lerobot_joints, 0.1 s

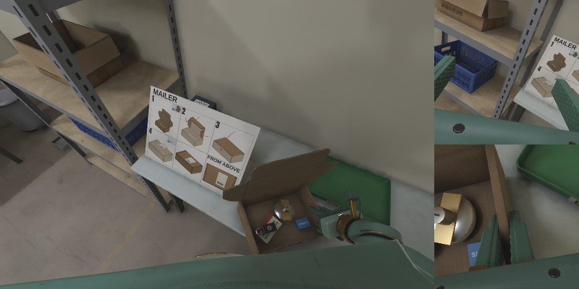R joints -42 47 -5 118 18 -34 -139, 263 -349 62, 61 10 -79, 16 -99 -1, 9. L joints -46 5 66 121 -75 68 -93, 197 492 326, 98 -16 -10, -15 -99 6, 110. Torso joints 465. Base. Camera 103 -7 693, 58 -6 -81, -10 -100 0
{"right_j1.pos": -41.9, "right_j2.pos": 46.6, "right_j3.pos": -5.1, "right_j4.pos": 117.9, "right_j5.pos": 18.3, "right_j6.pos": -33.9, "right_j7.pos": -139.5, "right_grip.pos": 8, "left_j1.pos": -45.8, "left_j2.pos": 5.3, "left_j3.pos": 65.8, "left_j4.pos": 120.6, "left_j5.pos": -74.5, "left_j6.pos": 68.1, "left_j7.pos": -93.2, "left_grip.pos": 100, "t1.pos": 465.1, "forward.pos": 0.0, "left.pos": 0.0, "turn_left.pos": 0.0}

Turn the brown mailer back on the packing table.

{"right_j1.pos": -46.8, "right_j2.pos": 40.6, "right_j3.pos": -0.7, "right_j4.pos": 119.5, "right_j5.pos": 15.1, "right_j6.pos": -34.7, "right_j7.pos": -137.5, "right_grip.pos": 0, "left_j1.pos": -45.8, "left_j2.pos": 5.3, "left_j3.pos": 65.7, "left_j4.pos": 120.5, "left_j5.pos": -74.5, "left_j6.pos": 68.1, "left_j7.pos": -93.3, "left_grip.pos": 100, "t1.pos": 466.0, "forward.pos": -0.1, "left.pos": 0.0, "turn_left.pos": 0.0}
